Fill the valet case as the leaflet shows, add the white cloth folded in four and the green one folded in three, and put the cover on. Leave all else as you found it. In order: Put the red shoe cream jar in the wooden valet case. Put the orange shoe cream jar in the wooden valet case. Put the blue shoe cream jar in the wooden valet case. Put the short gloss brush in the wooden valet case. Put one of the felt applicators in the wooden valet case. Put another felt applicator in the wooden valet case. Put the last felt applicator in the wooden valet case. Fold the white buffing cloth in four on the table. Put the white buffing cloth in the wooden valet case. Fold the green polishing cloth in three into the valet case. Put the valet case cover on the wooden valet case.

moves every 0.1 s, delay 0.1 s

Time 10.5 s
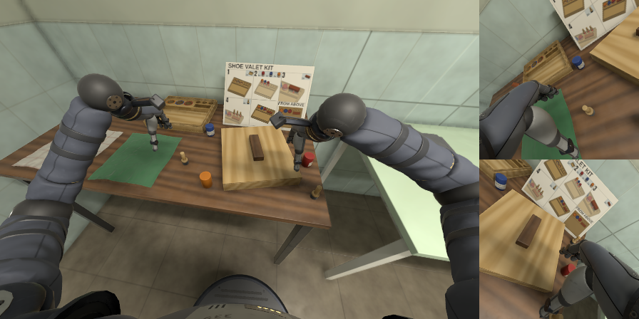C547 R541583338500600500506500600096t515488623i521606624m504606625r487607622l472604602e612565291 L434583358500600500494500400096t515512623i521394624m504394625r487393622l472396602e389585289 E504547

hold
R500498500 L500498500
R500494500e500494500 L500493500e500494500
R500488500e500487500 L500487500e500487499
R500482499e500481499 L500482499e500481499
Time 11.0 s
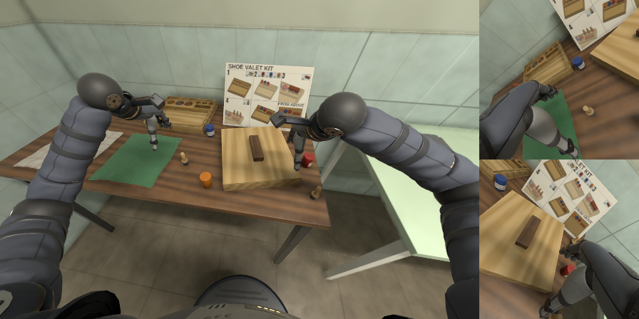C547 R541583338500600500506500600096t515488623i521606624m504606625r487607622l472604602e612565291 L434583358500600500494500400096t515512623i521394624m504394625r487393622l472396602e389585289 E504547

R500477499e500478500 L500478499e500478500
R500473500e500476501 L500473500e500476503
R500476500e499478501 L500475500e501478503
R500479500e500480500 L500479500e500480501
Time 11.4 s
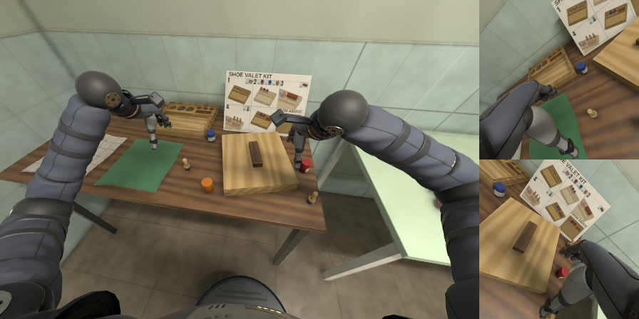C547 R541582338500600500506500600096t515488623i521606624m504606625r487607622l472604602e612564291 L434581358500600500494500400096t515512623i521394624m504394625r487393622l472396602e389584289 E504547

R500480500e500480500 L500480500e500480500
R500479500e500479500 L500480500e500480500
R500480500e500480500 L500481500e500480499
R500479500e500480500 L500479500e500479500
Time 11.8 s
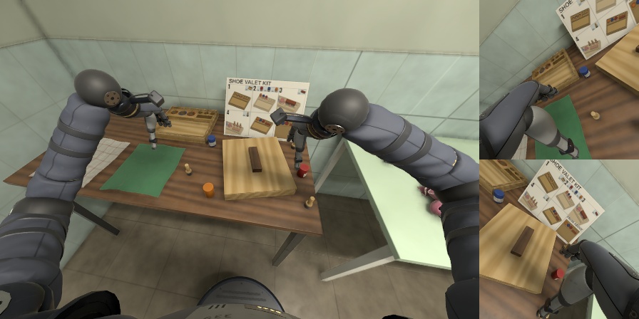C547 R541582338500600500506500600096t515488623i521606624m504606625r487607622l472604602e612564291 L434581358500600500494500400096t515512623i521394624m504394625r487393622l472396602e389584289 E504547

R500479500e500479500 L500479500e500479500
R500480500e500479500 L500480499e500480500
R500481500e500481500 L500481499e500481499
R500480500e500480500 L500479500e500479500
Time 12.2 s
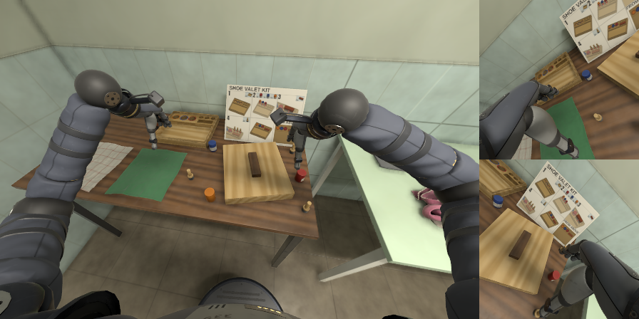C547 R541582338500600500506500600096t515488623i521606624m504606625r487607622l472604602e612564291 L434581358500600500494500400096t515512623i521394624m504394625r487393622l472396602e389584289 E504547

R500479500e500479500 L500479500e500479500
R500480499e500480500 L500480500e500480499
R500483499e501481499 L500483500e499481498
R500487500e501484498 L500487500e499484497
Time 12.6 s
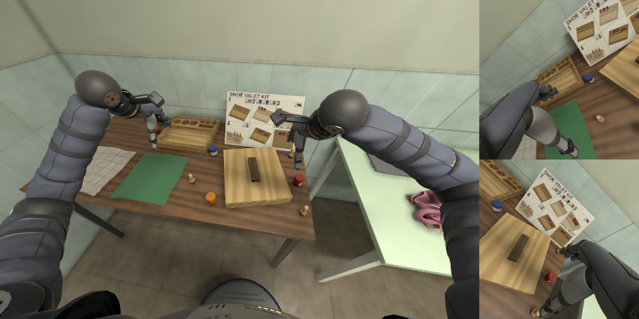C547 R541582338500600500506500600096t515488623i521606624m504606625r487607622l472604602e612564291 L434582358500600500494500400096t515512623i521394624m504394625r487393622l472396602e389584289 E504547

R500492500e501491499 L500493500e499491498
R500498500
hold
hold
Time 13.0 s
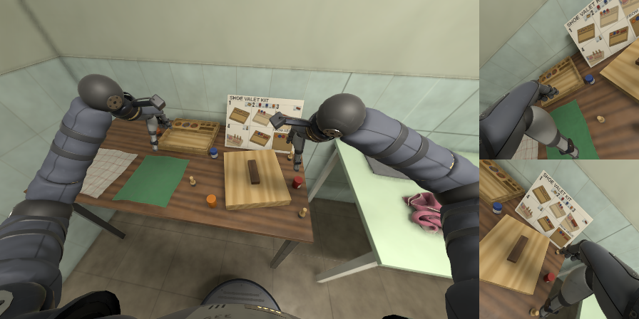C547 R541583338500600500506500600096t515488623i521606624m504606625r487607622l472604602e612565291 L434583358500600500494500400096t515512623i521394624m504394625r487393622l472396602e389585289 E504547

hold
hold
hold
Ri501500500r500492501l500499501
Ri502500500m501500500r500462496l502480507
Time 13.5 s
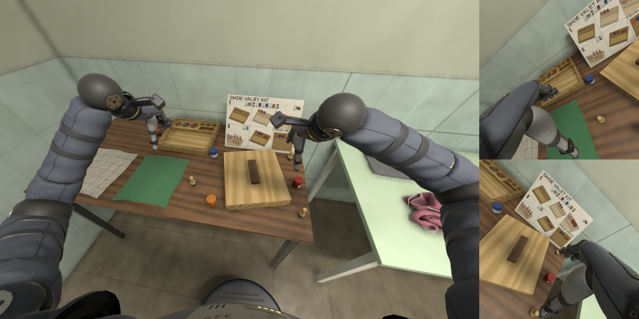C547 R541583338500600500506500600096t515488623i521606624m504606625r487606622l472604602e612564291 L434583358500600500494500400096t515512623i521394624m504394625r487393622l472396602e389585289 E504547

Rm502500500r502438471l505448498
Rm502500500r503448450l507438471
Ri501500500r503476452l505461452
Rl502488464
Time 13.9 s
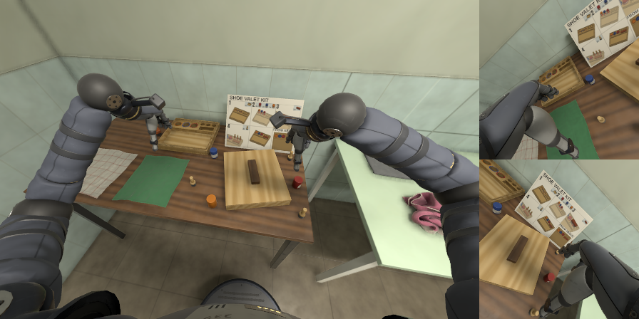C547 R541583338500600500506500600096t515488623i523606624m506606625r489544593l477550599e612564291 L434583358500600500494500400096t515512623i521394624m504394625r487393622l472396602e389585289 E504547

Rl500501484
Rr500500498
Rl500501497
R498501499499500502500
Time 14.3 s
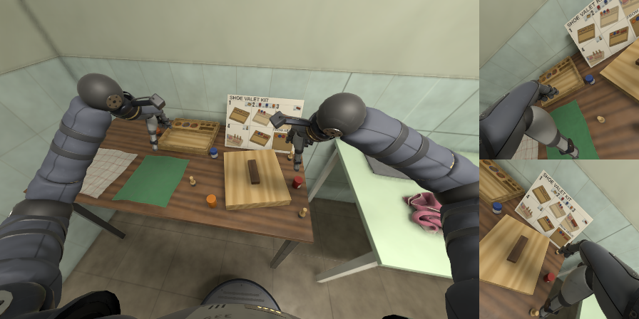C547 R541583338500600500506500600096t515488623i524605624m506606625r490540567l478539561e612564291 L434583358500600500494500400096t515512623i521394624m504394625r487393622l472396602e389585289 E504547

R495502498498500504500
R492504497496501507500e500500499
R487506495494501510500e503497498
R484508493492502513500e504499497
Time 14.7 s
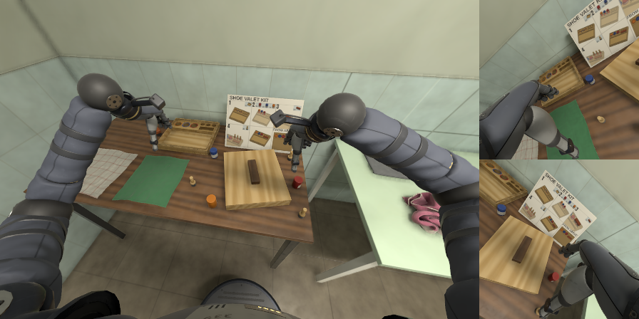C547 R539584337494600497507504600096t515488623i524605624m506606625r490540567l478539560e612565291 L434583358500600500494500400096t515512623i521394624m504394625r487393622l472396602e389585289 E504547

R480508492490503516500e502501498
R477506490487504519500e503503497
R474504488484506522500e503501497
R472501487482509525500e503502496
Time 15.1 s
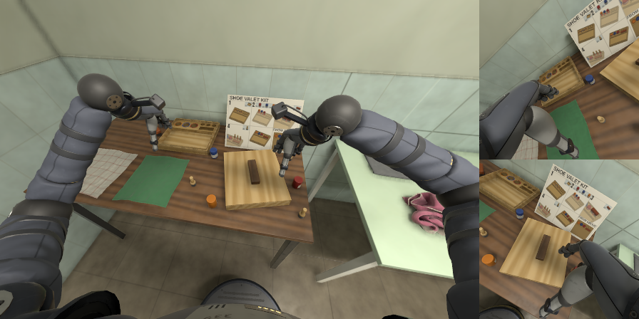C547 R528588332466592480508524597096t515488623i524605624m506606625r490540567l478539560e614565289 L434583358500600500494500400096t515512623i521394624m504394625r487393622l472396602e389585289 E504547

R471497487479511527500e504503495
R471491488476513529500e504501495
R471485491472516531500e506501494
R474479496468518532500e504501495
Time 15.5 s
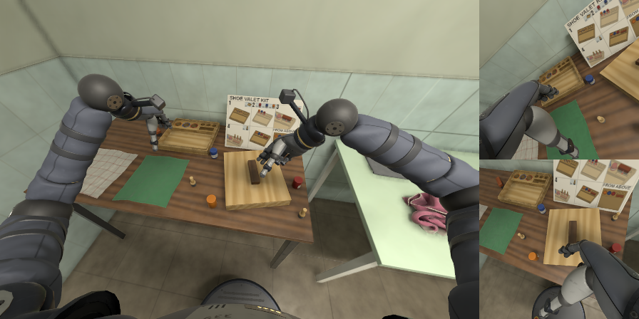C547 R513584326428560464507558581096t515488623i524605624m506606625r490540567l478539560e615566287 L434583358500600500494500400096t515512623i521394624m504394625r487393622l472396602e389585289 E504547

R477473502465520532500e506501494
R483468510462523533500e506502493
R490466519458525533500e504503494
R498466530455527534500e505503493
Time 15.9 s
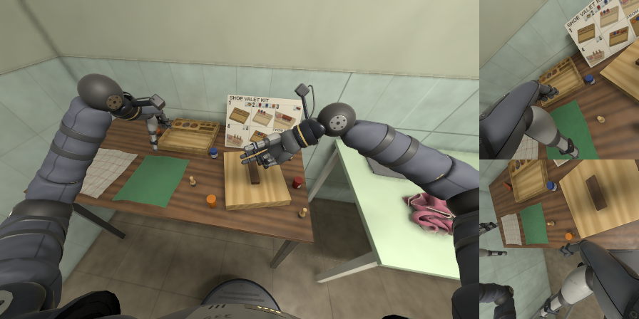C547 R503569329403498476489592538096t515488623i524605624m506606625r490540567l478539560e617567285 L434583358500600500494500400096t515512623i521394624m504394625r487393622l472396602e389585289 E504547

R507469540453528534500e505503493
R518476548451528534500e505503493
R528484555449528535500e505502493
R537494559448529536500e505502493
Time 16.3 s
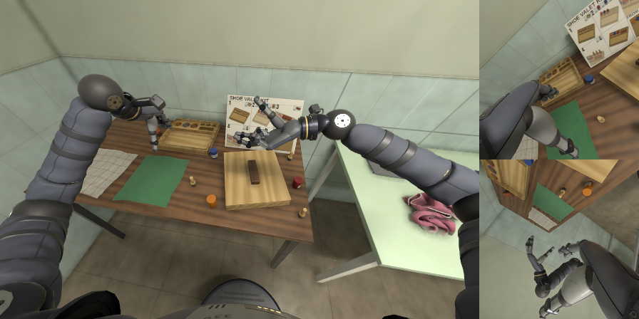C547 R509555350419453536445582484096t515488623i524605624m506606625r490540567l478539560e619567282 L434583358500600500494500400096t515512623i521394624m504394625r487393622l472396602e389585289 E504547

R546506559449529536500e505502493
R553518556450529536500
R558530550451530536500
R560540542453530536500
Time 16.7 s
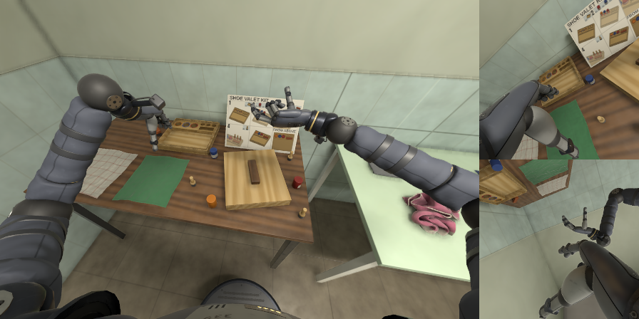C547 R531561378472476593405520476096t515488623i524605624m506606625r490540567l478539560e622568279 L434583358500600500494500400096t515512623i521394624m504394625r487393622l472396602e389585289 E504547

R560548532455530535500
R559553522457531534500
R556555511461531532500
R551557501464531530500
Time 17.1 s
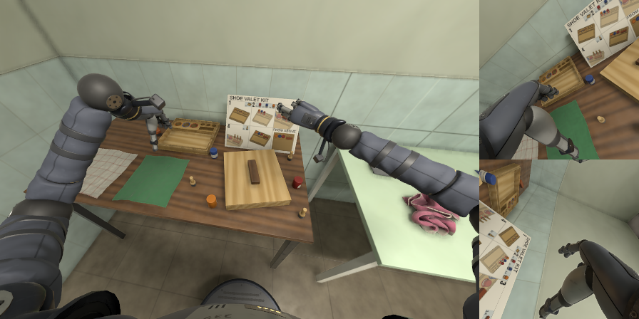C547 R559585390513539591409468527096t515488623i524605624m506606625r490540567l478539560e623569276 L434583358500600500494500400096t515512623i521394624m504394625r487393622l472396602e389585289 E504547

R546555493466530528500e503500495
R540551487469529526500e503498496
R534545482473528523500e503499496
R528542479475526519500e502500497
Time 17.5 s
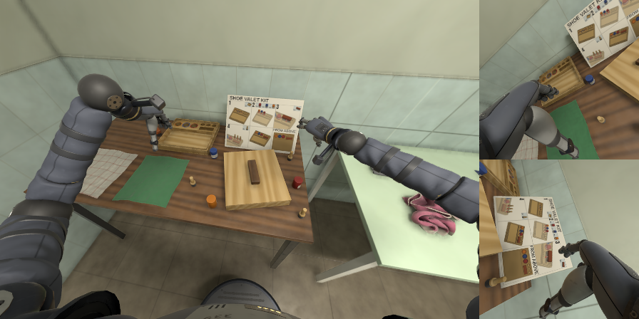C547 R579610385520583551450464578096t515488623i524605624m506606625r490540567l478539560e625569274 L434583358500600500494500400096t515512623i521394624m504394625r487393622l472396602e389585289 E504547

R523535478478524517500e502500497
R518530478480522514500e502499497
R515525479483518511500
R511518482487515509500
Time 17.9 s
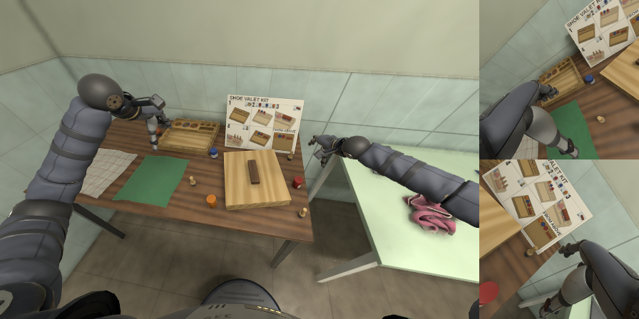C547 R588626374509598516488485598096t515488623i524605624m506606625r490540567l478539560e626569273 L434583358500600500494500400096t515512623i521394624m504394625r487393622l472396602e389585289 E504547

R508514485490512507500
R505510489492509505500
R503506494495505503500
R501502498
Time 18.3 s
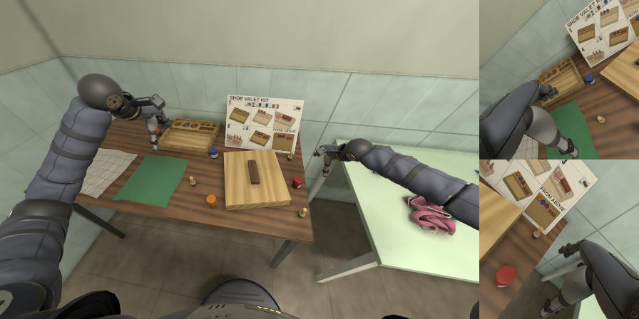C547 R591632368500600501506499600096t515488623i524605624m506606625r490540567l478539560e626570272 L434583358500600500494500400096t515512623i521394624m504394625r487393622l472396602e389585289 E504547

hold
hold
R499500500500500500500
R499503500 L500502499
R500509500e500507501 L500509500e500509500
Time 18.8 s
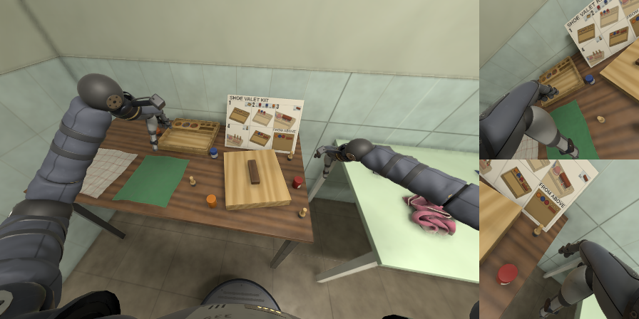C547 R591633367500600500506500600096t515488623i524605624m506606625r490540567l478539560e626570272 L434583358500600500494500400096t515512623i521394624m504394625r487393622l472396602e389585288 E504547

R500516500e501515500 L500517500e501518501
R501522500e500521500 L500523500e500523500
R500527500e499524500 L500526500e499524497
R500525500e499522500 L500524500e499522498
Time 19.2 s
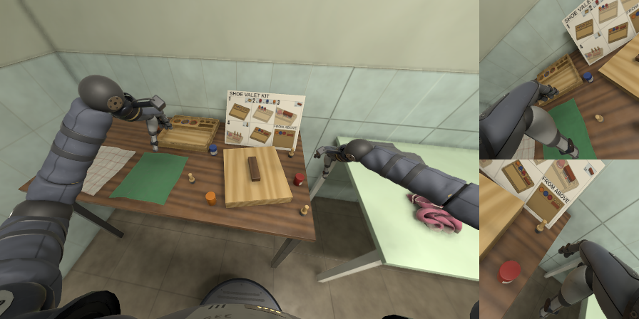C547 R591634367500600500506500600096t515488623i524605624m506606625r490540567l478539560e626570272 L434585358500600500494500400096t515512623i521394624m504394625r487393622l472396602e389586288 E504547

R500521500e500520500 L500521500e500521499
R500518500e500519500 L500519500e500519500
R500519499e500519500 L500519500e500519500
R500518500e500519500 L500518500e500519501
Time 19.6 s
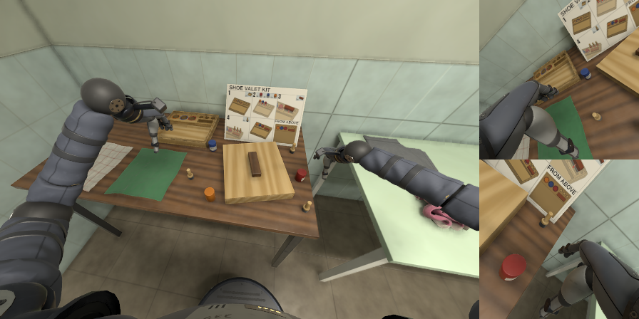C547 R591634367500600500506500600096t515488623i524605624m506606625r490540567l478539560e626570272 L434585358500600500494500400096t515512623i521394624m504394625r487393622l472396602e389586288 E504547

R501518500e500520500 L500518500e500520501
R500515500e501519500 L500515500e501518502
R500509500e501513500 L500509499e501513503
R500502500 L500503499
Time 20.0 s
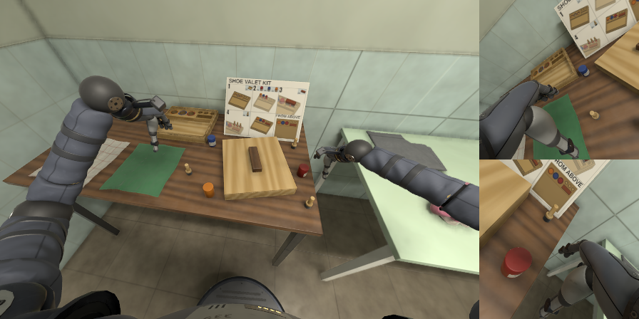C547 R591632367500600500506500600096t515488623i524605624m506606625r490540567l478539560e626569272 L434583358500600500494500400096t515512623i521394624m504394625r487393622l472396602e389585288 E504547

hold
hold
hold
hold
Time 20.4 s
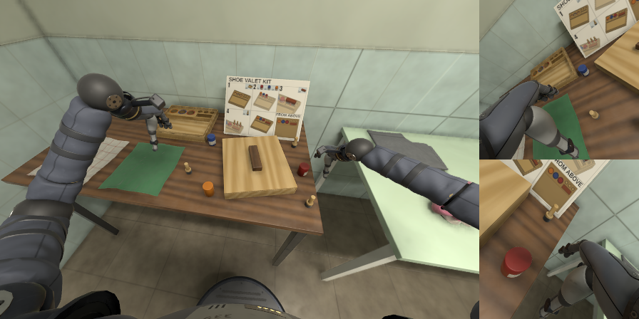C547 R591632367500600500506500600096t515488623i524605624m506606625r490540567l478539560e626569272 L434583358500600500494500400096t515512623i521394624m504394625r487393622l472396602e389585289 E504547

R493495499t500508501i500489501m500492500
R485489498t500512501i500485501m500488500
R476482497t500513501m500488500
R471478497t500505500m500495500
